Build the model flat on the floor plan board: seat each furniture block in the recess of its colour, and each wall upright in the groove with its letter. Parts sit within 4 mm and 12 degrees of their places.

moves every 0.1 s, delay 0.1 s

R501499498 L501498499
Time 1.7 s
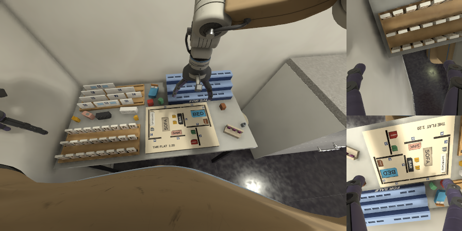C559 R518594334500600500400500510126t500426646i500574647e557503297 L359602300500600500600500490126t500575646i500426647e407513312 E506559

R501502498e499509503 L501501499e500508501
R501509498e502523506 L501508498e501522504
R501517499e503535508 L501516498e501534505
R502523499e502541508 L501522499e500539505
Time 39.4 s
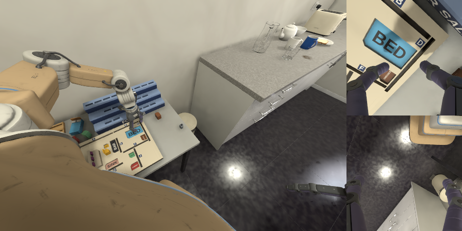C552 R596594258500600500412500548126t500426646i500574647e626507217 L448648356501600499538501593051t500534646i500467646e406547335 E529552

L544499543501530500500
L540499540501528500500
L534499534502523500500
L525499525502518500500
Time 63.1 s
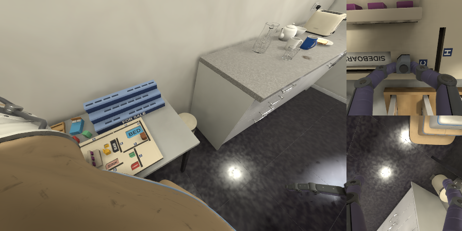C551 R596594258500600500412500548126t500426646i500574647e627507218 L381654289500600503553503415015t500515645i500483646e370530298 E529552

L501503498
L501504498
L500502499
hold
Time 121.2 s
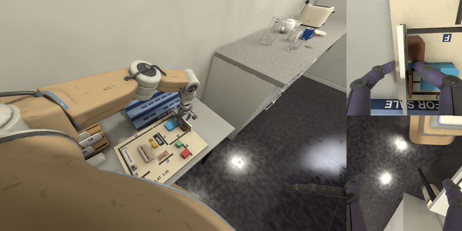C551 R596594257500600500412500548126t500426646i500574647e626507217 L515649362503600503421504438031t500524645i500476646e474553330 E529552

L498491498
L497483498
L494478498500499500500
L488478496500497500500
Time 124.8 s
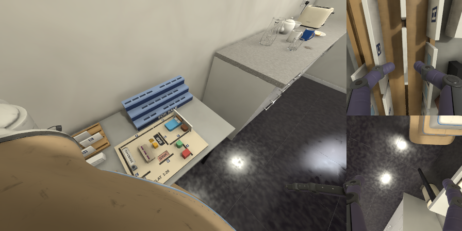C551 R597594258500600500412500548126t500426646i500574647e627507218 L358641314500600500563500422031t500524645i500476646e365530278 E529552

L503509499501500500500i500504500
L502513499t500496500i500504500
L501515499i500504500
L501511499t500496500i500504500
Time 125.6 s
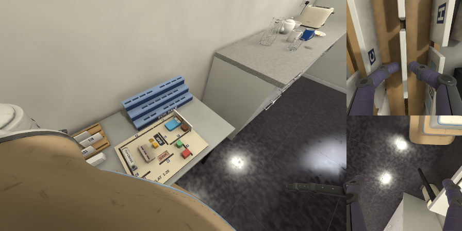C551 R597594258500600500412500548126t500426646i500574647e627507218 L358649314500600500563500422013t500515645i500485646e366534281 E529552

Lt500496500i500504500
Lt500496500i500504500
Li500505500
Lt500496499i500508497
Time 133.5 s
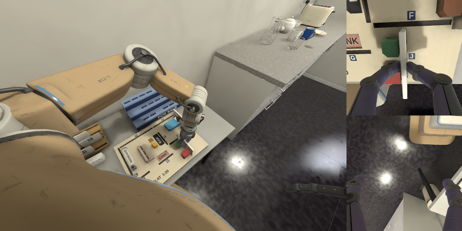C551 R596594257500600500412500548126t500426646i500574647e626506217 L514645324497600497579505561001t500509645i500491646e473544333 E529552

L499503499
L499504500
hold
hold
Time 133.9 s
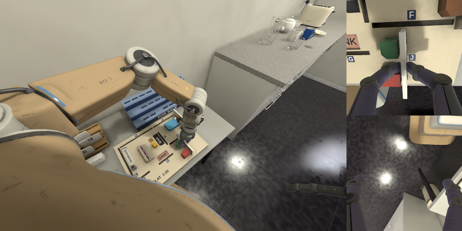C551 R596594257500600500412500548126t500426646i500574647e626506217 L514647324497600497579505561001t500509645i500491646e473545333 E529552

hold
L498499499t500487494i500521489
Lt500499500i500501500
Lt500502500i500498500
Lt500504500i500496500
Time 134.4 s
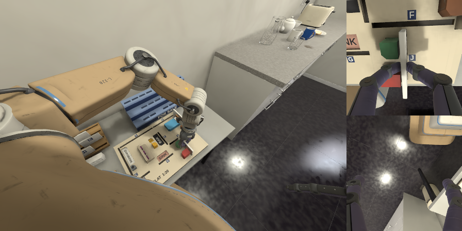C551 R596594257500600500412500548126t500426646i500574647e626506217 L514647324497600497579504561004t500510645i500489647e473545333 E529552

Lt500511500i500489500
Lt500515500i500486500
Lt500510500i500489500
Lt500504501i500495500
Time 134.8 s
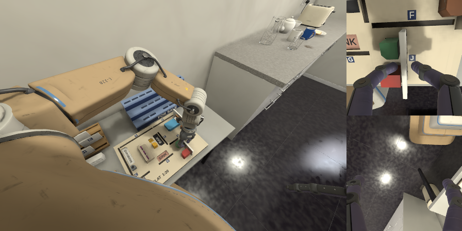C551 R596594257500600500412500548126t500426646i500574647e626506217 L514647324497600497579505561026t500522645i500479646e473545333 E529552

Lt500500501
hold
L499495500
L499488500
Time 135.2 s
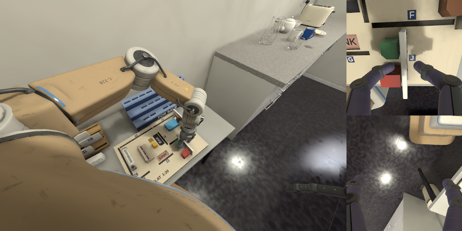C551 R596594257500600500412500548126t500426646i500574647e626506217 L514647324497600497579505561031t500524646i500476646e473545333 E529552

L497481500
L493477500500498500500
L485480501500496500500
L474489502500493500500
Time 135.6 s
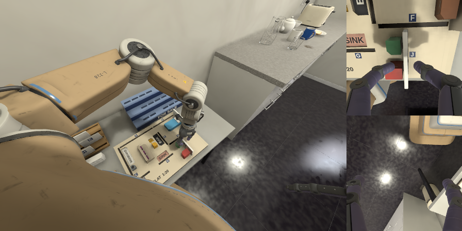C551 R596594257500600500412500548126t500426646i500574647e626506217 L513640325497600497578504563031t500524646i500476646e471541335 E529552

L461496503500489500500
L449499503500486500500
L441499502500484500500
L437499501500483500500e441498510
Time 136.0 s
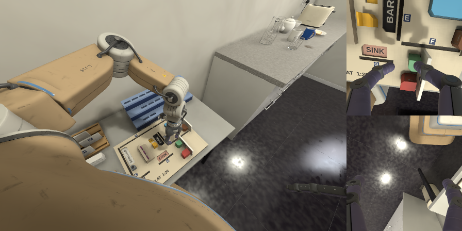C551 R596594257500600500412500548126t500426646i500574647e626506217 L492638326498600497563503577031t500524646i500476646e450539342 E529552

L436499499500483500500e439497505
L436499497500484500500e438497499
L435500496500483500500
L437499495500483500500
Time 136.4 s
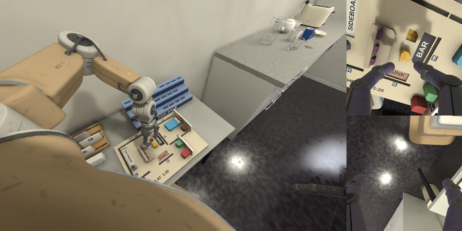C551 R596594257500600500412500548126t500426646i500574647e626507217 L468639326500600497545502589031t500524646i500476646e430539343 E529552

L437499493500484501500
L436499491500484501500
L438499490500484501500
L436499487501483501500
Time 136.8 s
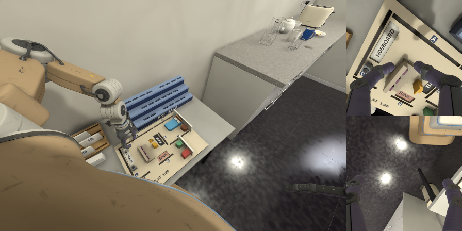C551 R596594257500600500412500548126t500426646i500574647e626507217 L441639323500600497522503598031t500524646i500476646e401539333 E529552

L437499486501484500500
L437499484500483500500
L438499483500483501500
L438499481501483501500
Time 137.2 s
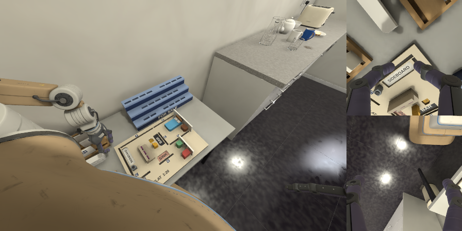C551 R596594258500600500412500548126t500426646i500574647e627507217 L415639317501600498498502600031t500524646i500476646e374539306 E529552

L439499479501483501500
L440499477501483501500
L442499477500483501500
L441498476501483501500e500492452
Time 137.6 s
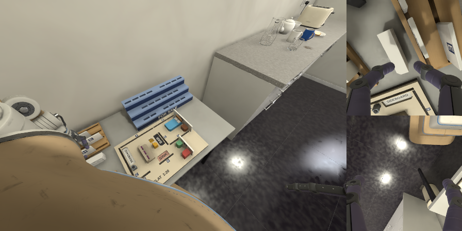C551 R596594258500600500412500548126t500426646i500574647e627507218 L389639309501600499473501596031t500524646i500476646e365537276 E529552

L443498474501483501500e503494458
L445499472501483501500e504494467
L449500474500484501500e504497476
L457501477500486501500
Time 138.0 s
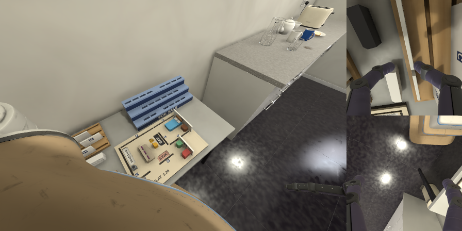C551 R597595258500600500412500548126t500426646i500574647e627508218 L365640298501600500449501586031t500524646i500476646e366535258 E529552

L469503482500489501500
L479503488501493501500
L489503493500496501500
L496501497
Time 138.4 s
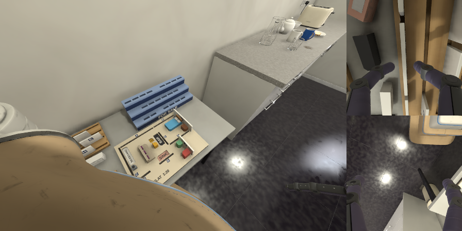C551 R597594258500600500412500548126t500426646i500574647e627507218 L352640291501600500438500578031t500524646i500476646e367534254 E529552

hold
hold
hold
hold
hold
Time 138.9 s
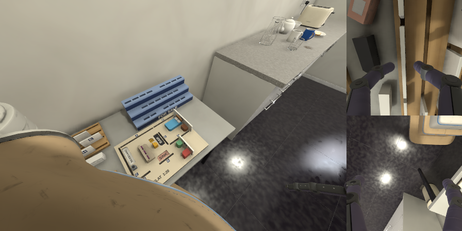C551 R597594258500600500412500548126t500426646i500574647e627507218 L352641291500600500437500578031t500524646i500476646e367534254 E529552

L502499499
L503499499
hold
hold
L500498498
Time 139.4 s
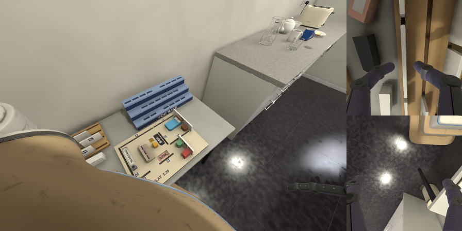C551 R597594258500600500412500548126t500426646i500574647e627507218 L352641291500600500437500578031t500524646i500476646e367534254 E529552

L500499498t500495500i500504500
L500504499
L500510499501501500500t500495500i500504500
L500514498t500495500i500504500
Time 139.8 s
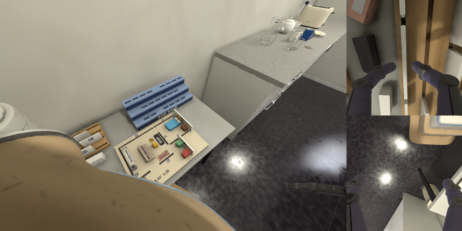C551 R596594258500600500412500548126t500426646i500574647e627507218 L352642291500600500437500578024t500520646i500479646e367535254 E529552

L500515498t500495500i500504500
L500511499t500495500i500504500
L500506499t500495500i500504500
L500502499t500495500i500504500
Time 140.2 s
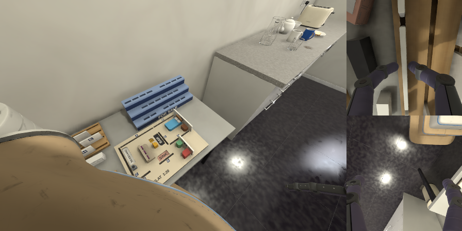C551 R597594258500600500412500548126t500426646i500574647e627507218 L352648291500600500438500578014t500514646i500483646e367539255 E529552

Lt500495500i500504500
Lt500495500i500504500
Lt500495500i500505500
Lt500495498i500507498
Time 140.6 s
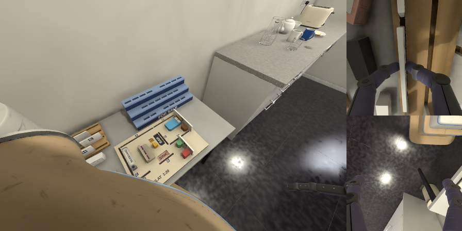C551 R597594258500600500412500548126t500426646i500574647e627507218 L352649291500600500438500578005t500509647i500487647e367539255 E529552

L501499499t500485492i500522489
Lt500476485i500535478
Lt500474483i500539474
Lt500474483i500539474
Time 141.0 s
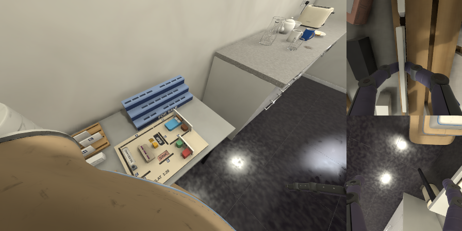C551 R597594258500600500412500548126t500426646i500574647e627507218 L352649291500600500438500578001t500506645i500488646e367540255 E529552

Lt500475484
hold
hold
L500491499
L500482499
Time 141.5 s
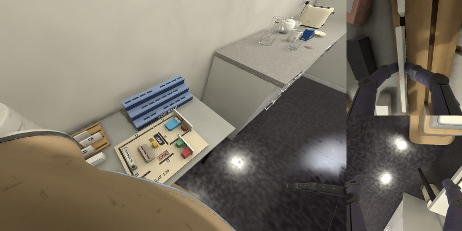C551 R597594258500600500412500548126t500426646i500574647e627507218 L352648291500600500438500578001t500506645i500488646e367540255 E529552

L501469499e502482491
L501459499e503475490
L504463501e503478492
L510473504
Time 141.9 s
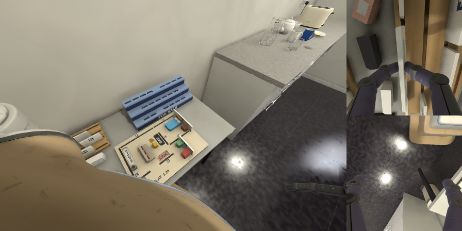C551 R597594258500600500412500548126t500426646i500574647e627507218 L352635291500600500438499578001t500506645i500488646e367532252 E529552

L520485511
L531494518499500499500
L542499525
L551499530e494509528
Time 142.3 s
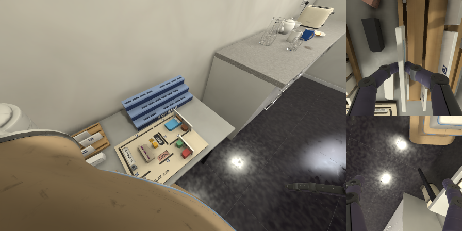C551 R597594258500600500412500548126t500426646i500574647e627507218 L365630299500600499438501578001t500506645i500488646e367529256 E529552

L555499533500500499500e494511536
L555499532e496512545
L557499533499500499500
L555498532499500498500
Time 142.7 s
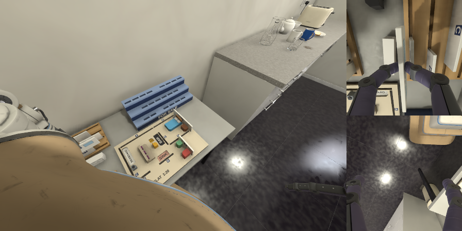C551 R596594258500600500412500548126t500426646i500574647e627507218 L386630311501600499438501578001t500506645i500488646e365532268 E529552

L555498532
L556498532
L556498532500500499500
L556498532499500499500
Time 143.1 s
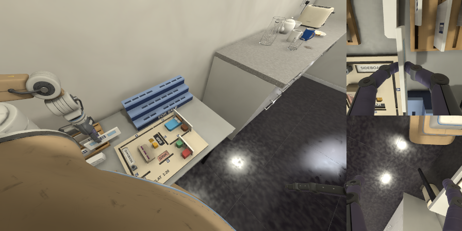C551 R596594258500600500412500548126t500426646i500574647e627507218 L409630325502600498438503579001t500506645i500488646e369536295 E529552

L556499532499500499500
L555499532500500498500e542504553
L556498533
L556498533500500499500
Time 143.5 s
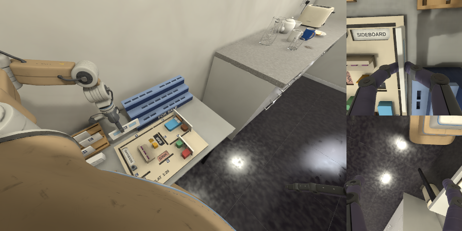C551 R596594258500600500412500548126t500426646i500574647e627507217 L433630340503600497438505578001t500506645i500488646e384539320 E529552

L556501531
L556505532500501499500
L554513532500501499500
L553521531t500476485i500539473
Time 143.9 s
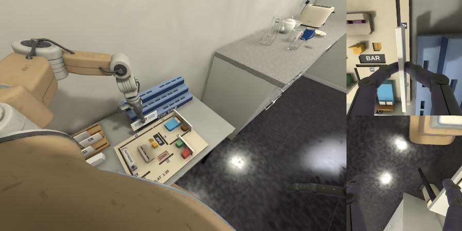C552 R596594258500600500412500548126t500426646i500574647e626507217 L457633354504600495439506579001t500506645i500488646e407540336 E529552

L547525527501500499500
L539525522501500499500
L526518515
L515510509
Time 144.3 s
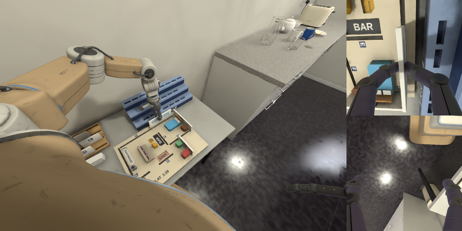C552 R596594257500600500412500548126t500426646i500574647e626507217 L476643365505600494439507579001t500506645i500488646e431547342 E529552

L506503504501500499500
hold
hold
hold
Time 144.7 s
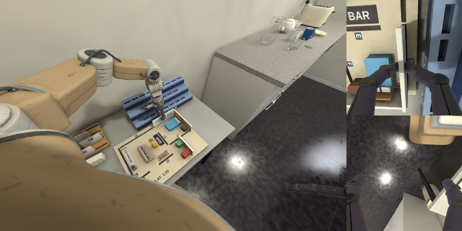C552 R596594257500600500412500548126t500426646i500574647e626507217 L479645367505600495439507579001t500506645i500488646e437549342 E529552

hold
hold
L498499499
L497499499
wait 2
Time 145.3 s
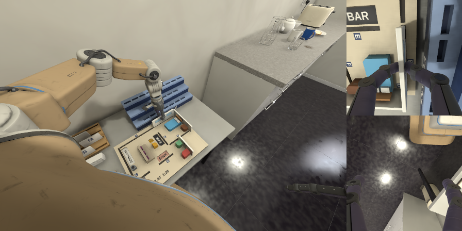C552 R596594257500600500412500548126t500426646i500574647e626507217 L478645367505600495439507579001t500506645i500488646e436549342 E529552

hold
L500499498
L500499498501500500500
L500500498
L499501498
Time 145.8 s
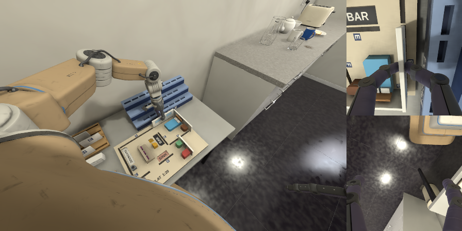C552 R596594257500600500412500548126t500426646i500574647e626507217 L478645367505600496439507579001t500506645i500488646e436549342 E529552

L499502499
L499502499
L500503499
L500503499
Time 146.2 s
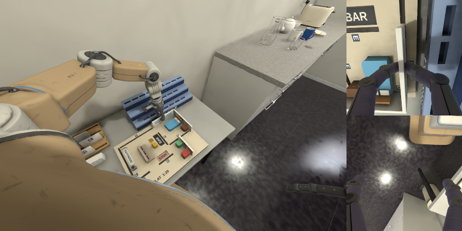C552 R596594257500600500412500548126t500426646i500574647e626507217 L478647367505600496439507579001t500506645i500488646e436550342 E529552

L499502499
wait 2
Lt500481490i500532481
Lt500493497i500512495
Lt500501500i500499500
Lt500503500i500497500
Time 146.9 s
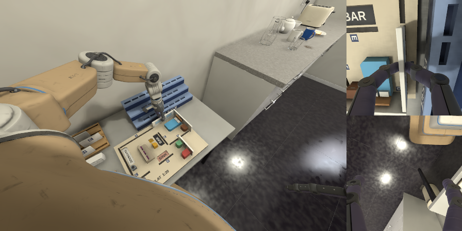C551 R596594257500600500412500548126t500426646i500574647e626507217 L478648367505600496439507579002t500507646i500488646e437551342 E529552

Lt500505500i500496500
Lt500517500i500487500
Lt500516500
Lt500511500i500493500
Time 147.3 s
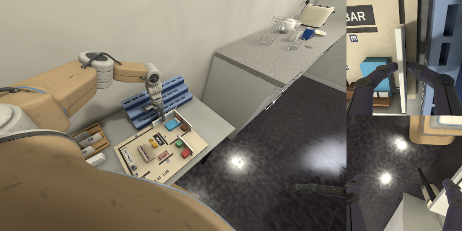C552 R596594257500600500412500548126t500426646i500574647e626507217 L478648367505600496439507579027t500521646i500477646e437551341 E529552

Li500499500
hold
L500497499
L500492499
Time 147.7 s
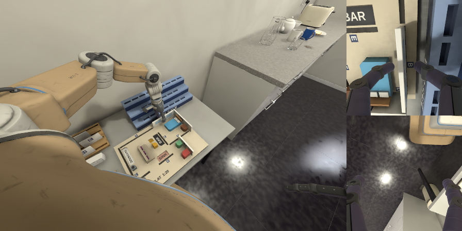C552 R596594257500600500412500548126t500426646i500574647e626507217 L478648367505600496439507579031t500524646i500476646e437551341 E529552

L498485498
L493479496500497500500
L486478493500493500500e481486501
L476484489500486500500
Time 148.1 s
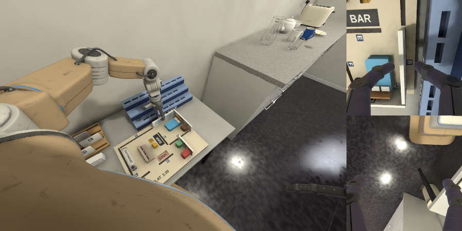C552 R596594257500600500412500548126t500426646i500574647e626507217 L476642366506600496436506577031t500524646i500476646e434548342 E529552

L464493484501480500500
L453498479501474500500
L445499476501469499500
L442499475501467499500
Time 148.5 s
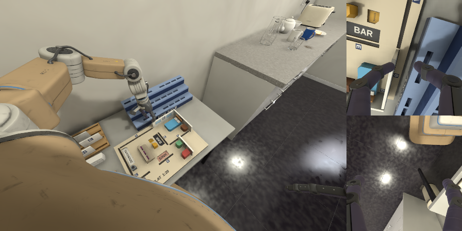C552 R596594257500600500412500548126t500426646i500574647e626507217 L460639359506600500415505553031t500524646i500476646e416546339 E529552

L441499473501467500500
L442499473501467501500
L442499474501466501500
L442499475501466501500
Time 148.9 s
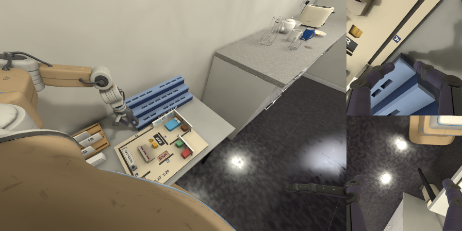C551 R596594258500600500412500548126t500426646i500574647e627507217 L435639349505600506400505506031t500524646i500476646e392544326 E529552

L443499475501467501500
L442499474501467501500
L442499474501467501500
L443498475501467501500e478485460
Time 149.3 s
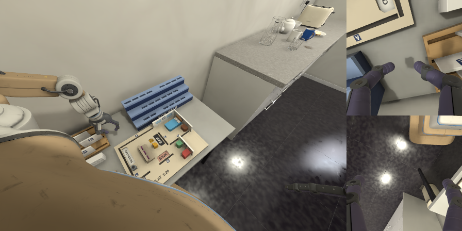C551 R596594258500600500412500548126t500426646i500574647e627507217 L410639338500600509409504458031t500524646i500476646e376538309 E529552

L442498475501466502500e482487461
L444499475501467502500e487488464
L444499475500467502500e490489466
L443499475500468502500e493490470
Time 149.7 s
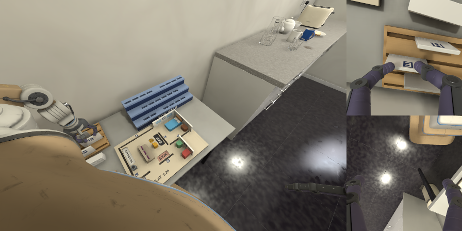C551 R596594258500600500412500548126t500426646i500574647e627507218 L385639328494599508441503419031t500524646i500476646e368532292 E529552

L443498475500468502500e495492473
L442498474500467502500
L444498475500467502500
L444498476499467502500
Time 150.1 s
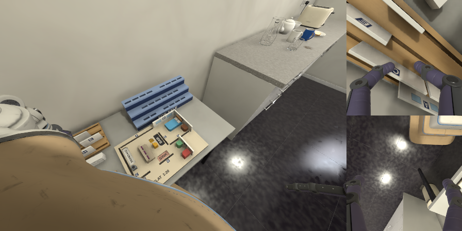C551 R596594258500600500412500548126t500426646i500574647e627507218 L361640318489599503486502401031t500524646i500476646e366529280 E529552

L442499476499467502500
L443499476499468502500
L446498476499468502500
L453498479499472501500
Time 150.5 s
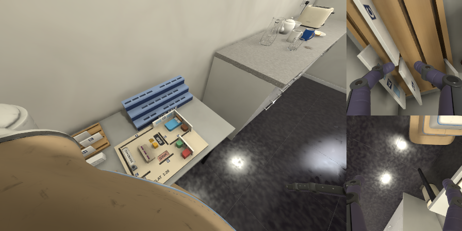C551 R597594258500600500412500548126t500426646i500574647e627507218 L336640307487599495535500406031t500524646i500476646e365530278 E529552

L462500483500478501500
L472501488500484502500
L483502493499491502500
L492501496499496501500
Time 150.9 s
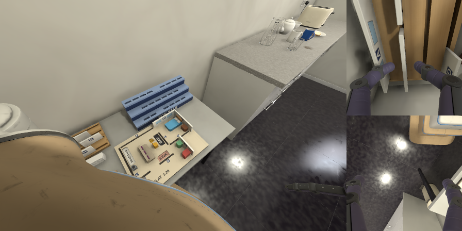C551 R597594258500600500412500548126t500426646i500574647e627507218 L321640301488599491561500421031t500524646i500476646e366535282 E529552

hold
hold
hold
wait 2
L502498499
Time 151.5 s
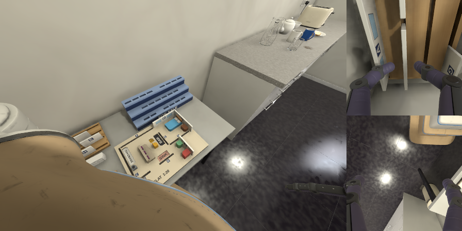C551 R597594258500600500412500548126t500426646i500574647e627507218 L320641301488599490563500422031t500524646i500476646e366537284 E529552

hold
hold
hold
L501504498t500496500i500505500
L501510498501500500500
